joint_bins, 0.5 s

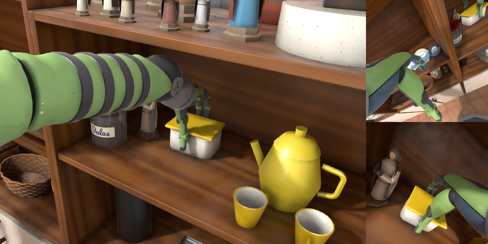R joints 10 15 5 86 -14 22 -11, 745 -385 55, 33 -1 -94, 94 8 33, 95, tips 15 -14 144, 23 96 144, 6 96 144. L joints -47 6 6 101 -45 69 62, 441 -6 123, 0 0 -100, -100 0 0, 118, tips 15 27 141, 23 -110 144, 6 -110 144. Torso joints 377. Camera 165 -686 408, 77 44 -46, 52 -85 6

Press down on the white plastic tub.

116 131 116 128 114 123 148 153 128 129 128 128 128 128 128 130 128 128 128 128 128 128 128 128 255 128 128 128 128 128 128 128 128 128 128
